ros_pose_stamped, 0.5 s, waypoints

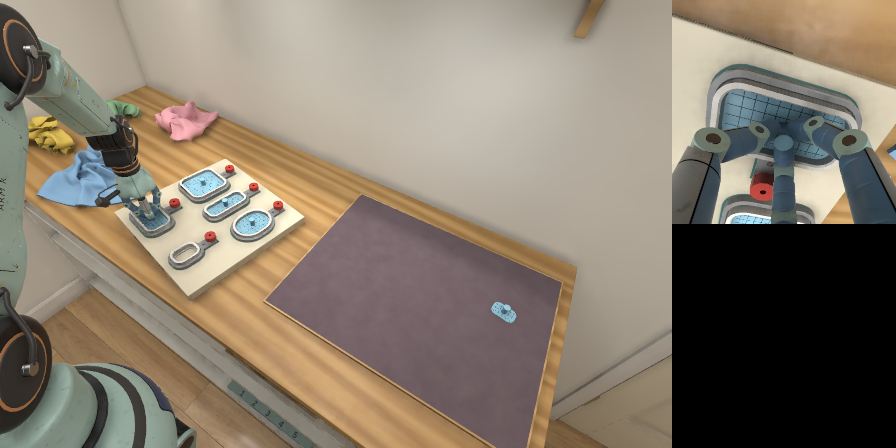R 395 372 870, 1 0 -100, 41 91 0, 6, tips 0 -12 146, 10 6 146, -9 5 146. Base. Camera 80 -390 1551, 60 34 -72, 53 -85 4
pose: {position: {x: 0.3947, y: 0.3723, z: 0.8703}, orientation: {x: 0.210, y: 0.978, z: 0.002, w: 0.003}}
gripper: {position: 0.0064}
thumb: {thumb_x: 0.0000, thumb_y: -0.0121, thumb_z: 0.1457}
index: {index_x: 0.0097, index_y: 0.0058, index_z: 0.1461}
middle: {middle_x: -0.0088, middle_y: 0.0051, middle_z: 0.1462}
base: {forward: 0.0000, left: 0.0000, turn_left: 0.000}

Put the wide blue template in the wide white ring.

pose: {position: {x: 0.3946, y: 0.3722, z: 0.8696}, orientation: {x: 0.210, y: 0.978, z: 0.002, w: 0.003}}
gripper: {position: 0.0161}
thumb: {thumb_x: 0.0000, thumb_y: -0.0185, thumb_z: 0.1461}
index: {index_x: 0.0147, index_y: 0.0083, index_z: 0.1465}
middle: {middle_x: -0.0140, middle_y: 0.0084, middle_z: 0.1467}
base: {forward: 0.0001, left: 0.0001, turn_left: 0.000}
